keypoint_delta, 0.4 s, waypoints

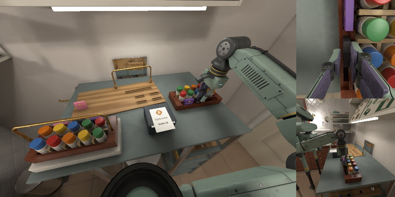R 283 349 384, -2 100 8, -20 -8 98, 16. Base. Head -8 43. Camera 419, 0 68 73, 100 0 0

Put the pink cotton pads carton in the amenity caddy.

R500494500 B500500500
